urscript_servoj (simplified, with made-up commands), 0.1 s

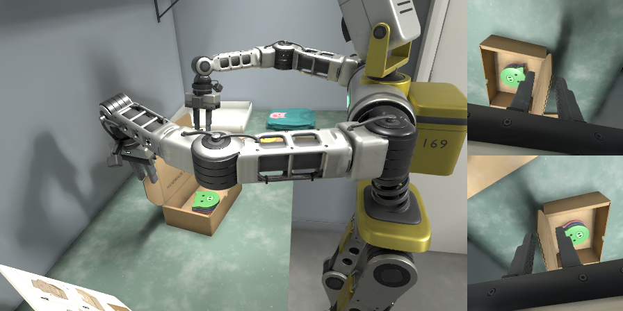R joints 97 25 -96 65 105 -82 -46, 566 -119 201, 3 20 -98, -100 8 -1, 30. L joints 91 26 -81 51 96 -92 -70, 593 193 204, 0 -21 -98, 100 -9 2, 30. Torso joints 472. Base. Camera 142 763 643, 29 -82 -50, -95 -30 -6
right: servoj([1.7002, 0.4369, -1.6686, 1.1370, 1.8354, -1.4286, -0.8104])
right: rq_move(184)
left: servoj([1.5815, 0.4606, -1.4166, 0.8935, 1.6723, -1.6130, -1.2185])
left: rq_move(185)
set_torso([0.472])
set_base([0.000, 0.000, 0.0000])

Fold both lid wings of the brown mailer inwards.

right: servoj([1.6401, 0.4075, -1.6694, 1.0908, 1.8134, -1.3986, -0.8539])
right: rq_move(219)
left: servoj([1.5271, 0.4388, -1.4177, 0.8684, 1.6529, -1.5734, -1.2312])
left: rq_move(220)
set_base([0.000, 0.000, -0.0004])
